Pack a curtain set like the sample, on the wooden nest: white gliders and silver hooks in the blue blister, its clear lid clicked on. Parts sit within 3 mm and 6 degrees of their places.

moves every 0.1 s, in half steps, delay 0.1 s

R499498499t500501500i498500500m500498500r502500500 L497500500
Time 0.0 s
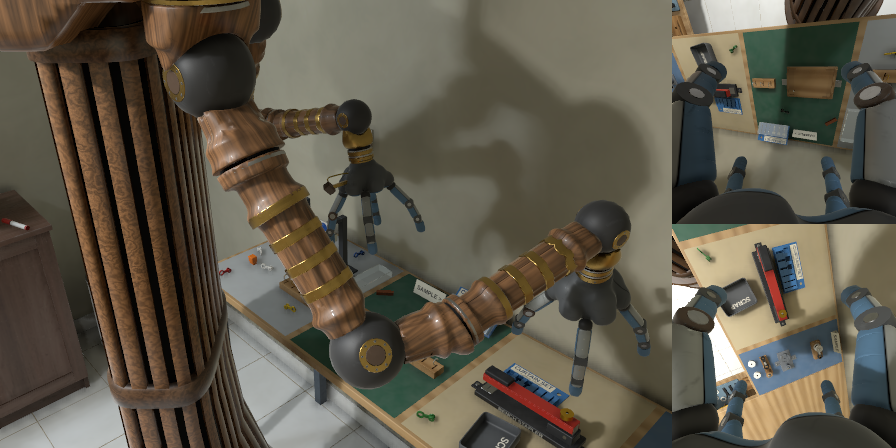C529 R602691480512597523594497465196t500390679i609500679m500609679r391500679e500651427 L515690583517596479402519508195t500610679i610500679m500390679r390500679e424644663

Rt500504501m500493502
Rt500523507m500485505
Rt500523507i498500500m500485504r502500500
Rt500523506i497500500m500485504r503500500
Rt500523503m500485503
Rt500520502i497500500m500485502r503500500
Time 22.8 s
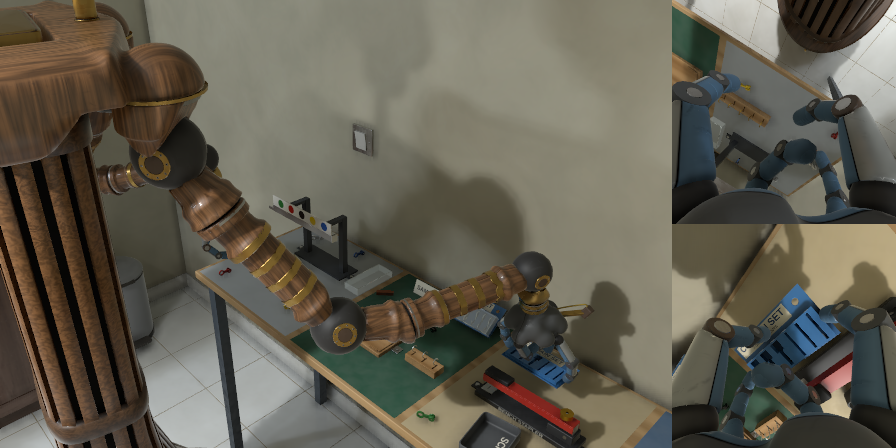C529 R603745533522596517424528441000t500461677i578500680m500474613r423500680e488691491 L422731631525596490411518458000t500530667i590500679m500526613r410500679e304684655

R409450546500498500500
R404464550e447534509
R403478552e446532510
R403484552e444532517
R400486552501498503500
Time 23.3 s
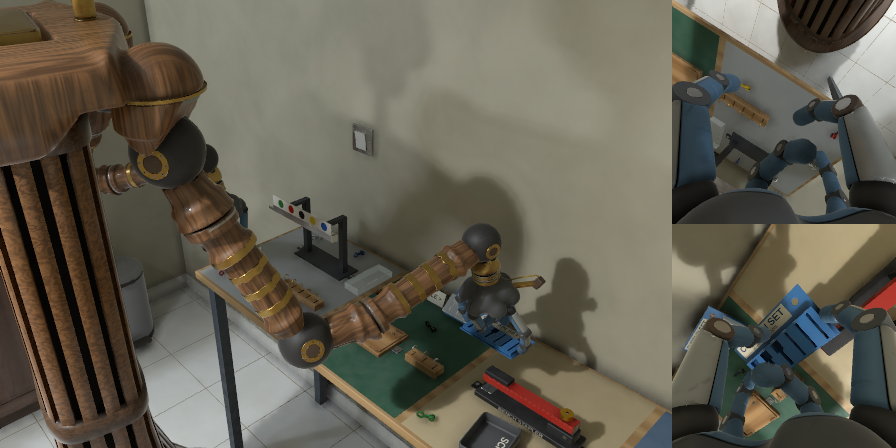C529 R577736547523596517425529440000t500461677i578500680m500474613r423500680e471702495 L422731631525596490411519458000t500530667i590500679m500526613r410500679e304684655

R398486551
R398484551499498502500
R402484549
R419488541e452516526
R436490533501498503500e460512529
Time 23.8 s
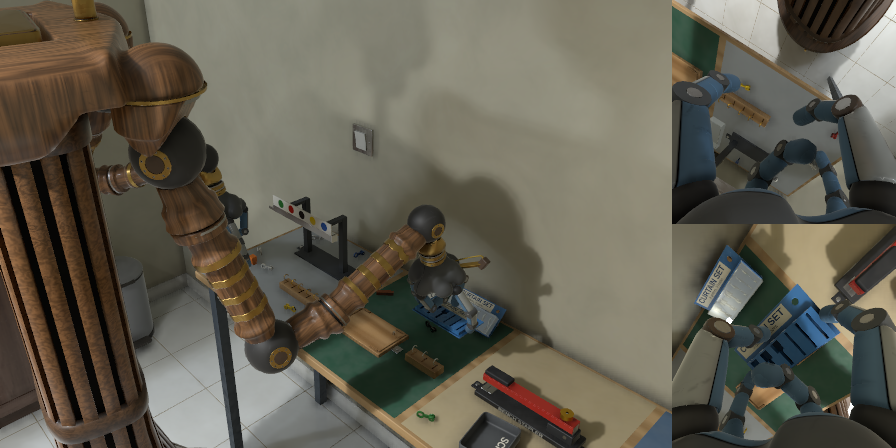C529 R551732561522596517426528439000t500461677i578500680m500474613r423500680e454709501 L422731631525596490411519458000t500530667i590500679m500526613r410500679e304684655

R446492529e463510528
R452494524e465508525
R461496516e474506519
R472498510e482504513
R477500509e484502511
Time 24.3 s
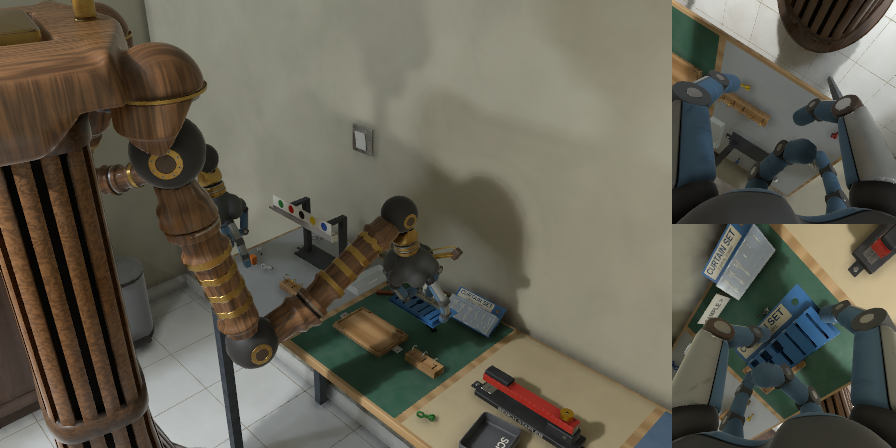C529 R539731567521596518426528439000t500461677i578500680m500474613r423500680e445711507 L422731631525596490411519458000t500530667i590500679m500526613r410500679e304684655

R477498509e482502513
R476498511500498500500e481504511
R475500510e482504510
R475500510e481502511
R477500509e482502510
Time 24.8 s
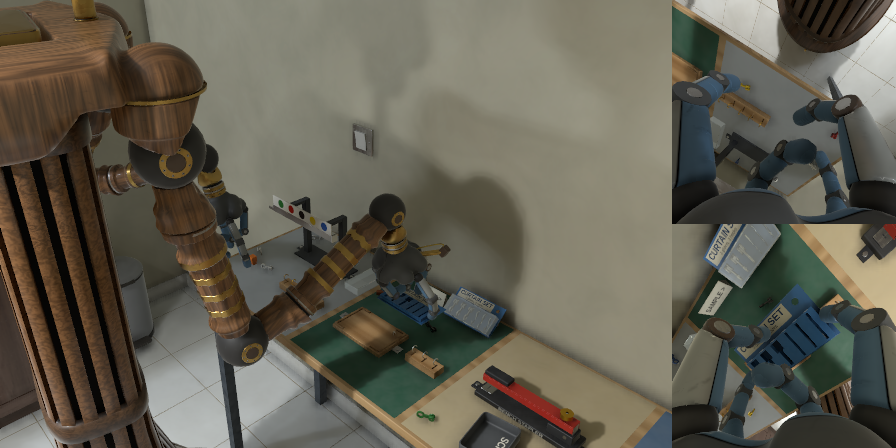C529 R533731571521596518426528438000t500461677i578500680m500474613r423500680e439712510 L422731631525596490411519458000t500530667i590500679m500526613r410500679e304684655

R483502508e486502507
R488506504e488502507
R489508502e488502504
R489506502e489502502
R488506504e488500504
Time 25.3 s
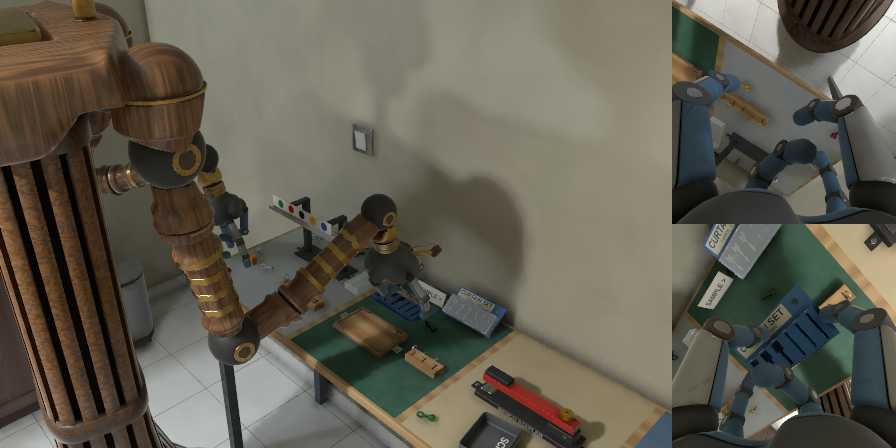C529 R529733573521596518426528438000t500461677i578500680m500474613r423500680e435713511 L422731631525596490411519458000t500530667i590500679m500526613r410500679e304684655

R488506504e488500504
R486506503e488502504
R489506502e488502504
R488504504e490500505
R488504504e488500504
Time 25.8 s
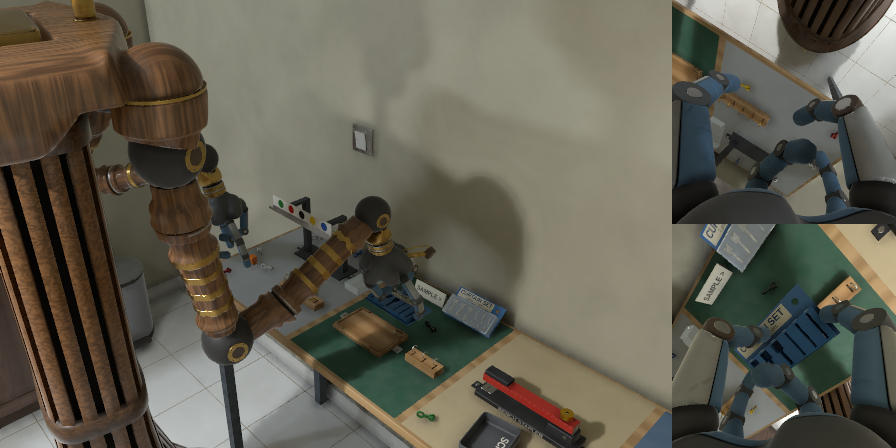C529 R526735574521596518426528438000t500461677i578500680m500474613r423500680e432713512 L422731631525596490411519458000t500530667i590500679m500526613r410500679e304684655

R488506504e488502504
R489506502e487502506
R489506502e487500506
R488506504e487500506
R488506504e487500506
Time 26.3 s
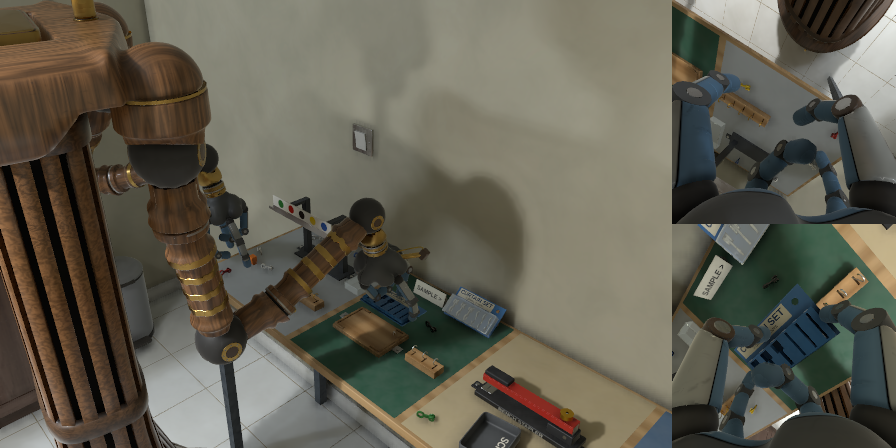C529 R523737576521596518426528438000t500461677i578500680m500474613r423500680e428713513 L422731631525596490411519458000t500530667i590500679m500526613r410500679e304684655

R488506504e486500507
R488508504e484500506
R488510504e484500506
R488510504e483500508
R486508503e482500510
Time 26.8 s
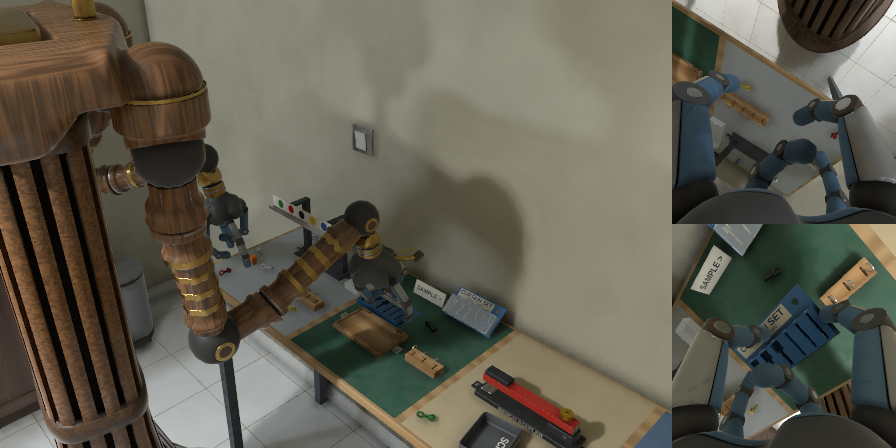C529 R520739578521596518426528438000t500461677i578500680m500474613r423500680e425713514 L422731631525596490411519458000t500530667i590500679m500526613r410500679e304684655

R486508503498498499500e482500510
R487510501e483500508
R487510501500500500500e485500505
R486510503e486500503
R486510503
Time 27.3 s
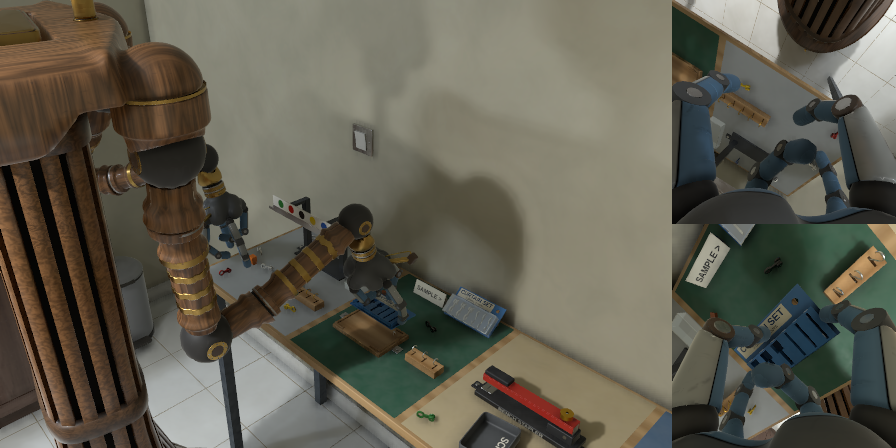C529 R517742579521596518427528438000t500461677i578500680m500474613r423500680e420713515 L422731631525596490411519458000t500530667i590500679m500526613r410500679e304684655

R488508504
R488508504e475496520
R483516504e460492533
R475532510e434484555
R471544512e420476570
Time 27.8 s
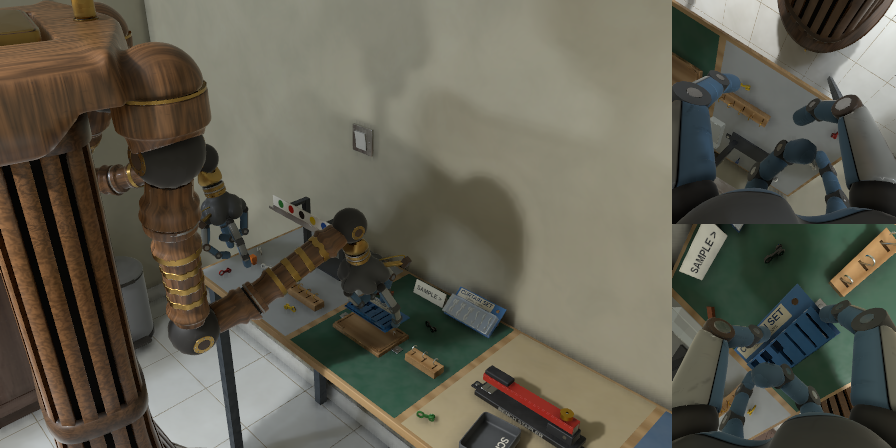C529 R512747582521596518427528438000t500461677i578500680m500474613r423500680e409711523 L422731631525596490411519458000t500530667i590500679m500526613r410500679e304684655

R478536508e440478557
R492524502e471486531
R499512497e490494512
hold
hold
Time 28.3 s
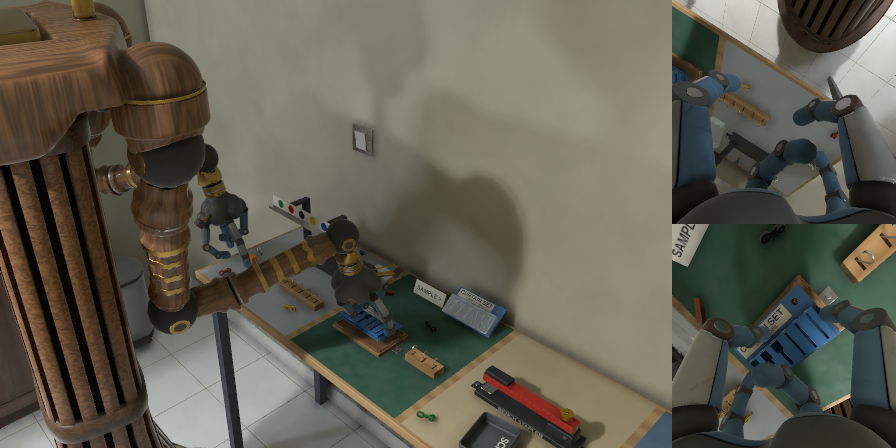C529 R510754583521596518427528438000t500461677i578500680m500474613r423500680e401708532 L422731631525596490411519458000t500530667i590500679m500526613r410500679e304684655

hold
hold
R499506497e495496508
R499514497e489492517
R499520497501498498500e487492520
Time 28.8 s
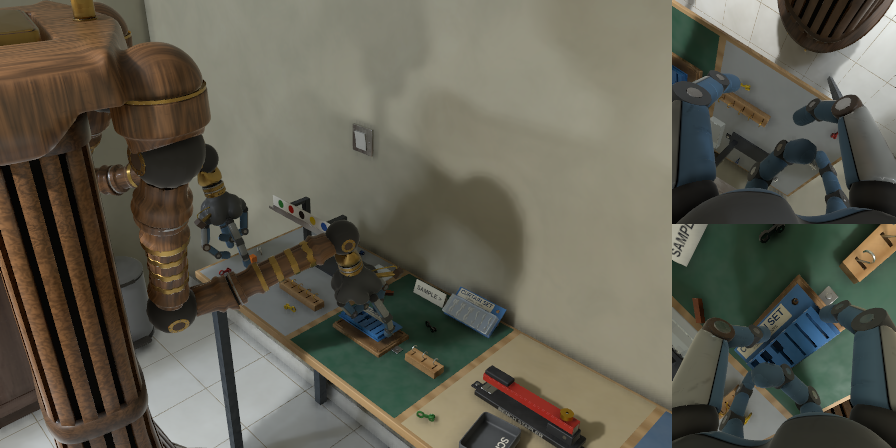C529 R510755583521596518427528438000t500461677i578500680m500474613r423500680e399707534 L422731631525596490411519458000t500530667i590500679m500526613r410500679e304684655

R499522497e487492520
R499518497e489490521
R499510497e491490521
R499504497e497494512
hold
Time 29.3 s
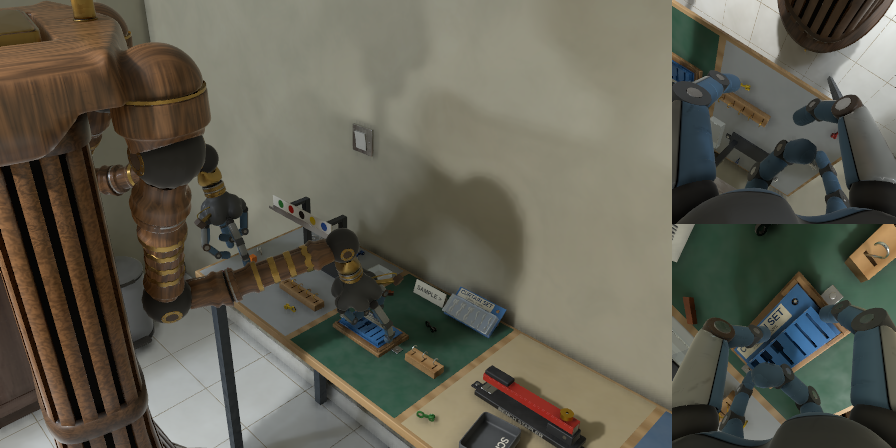C529 R510760583522596518428528437000t500461677i578500680m500474613r423500680e396705538 L422731631525596490411519458000t500530667i590500679m500526613r410500679e304684655

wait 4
R500500496
hold
hold
Rt500497502i507500500r491500500
Ri509500499r491500499
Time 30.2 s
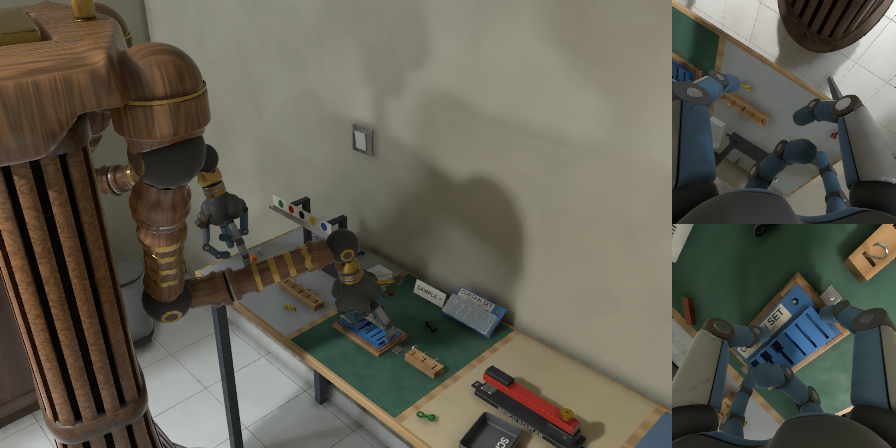C529 R510760583522596518428528437000t500461677i578500680m500474613r423500680e396705538 L422731631525596490411519458000t500530667i590500679m500526613r410500679e304684655

Ri509500499r491500499
Ri507500500r491500499
Ri503500500r496500500
Ri501500500r499500500
R499500497502500501500
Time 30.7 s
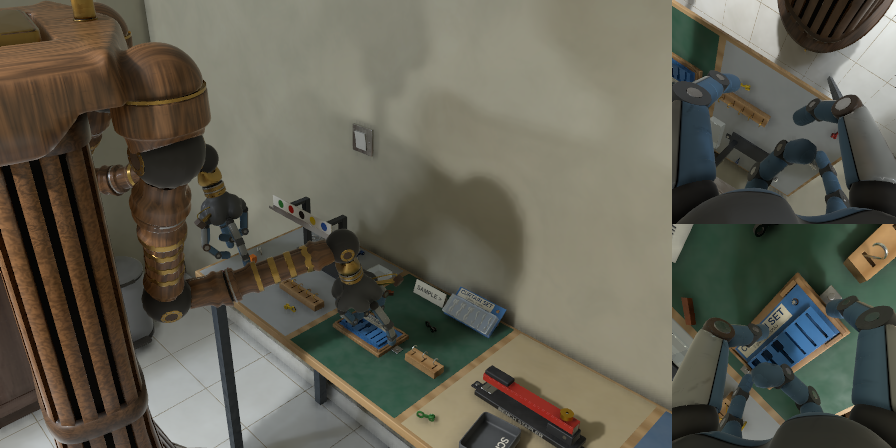C529 R510760583522596518428528437000t500458679i588500679m500474613r411500679e396705538 L422731631525596490411519458000t500530667i590500679m500526613r410500679e304684655

hold
Rt500501499
Rt500500499
Rt500499499
Rt500499499
Rt500500499 Lt500489501i490500501r510500501
Rt500501499 Lt500494505i485500501r515500501
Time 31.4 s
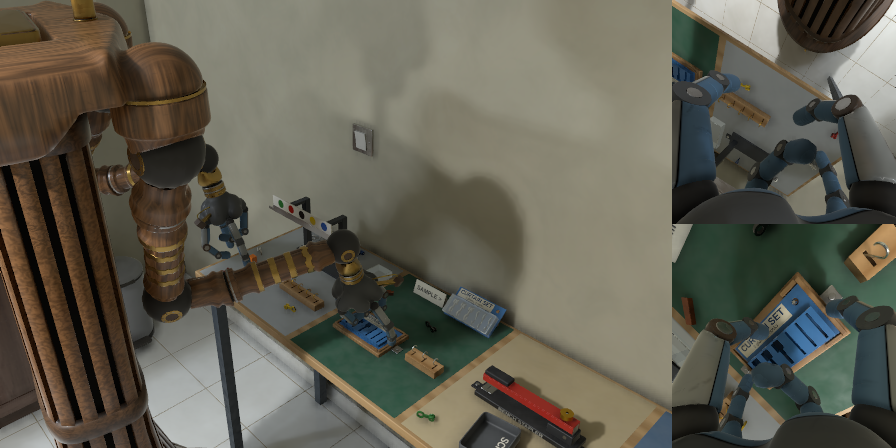C529 R510760583521596519427528437000t500457678i587500679m500474613r412500679e396705538 L422731631525596490411519458000t500530667i590500679m500526613r410500679e304684655

Rt500502499 Lt500489500i495500503r505500503
Rt500502499 Lt500485495i495500503r505500503
Rt500502499 Lt500484493i495500503r505500503
Rt500501499 Lt500487497i494500503r506500503
Rt500501499 Lt500490497i494500502r506500502
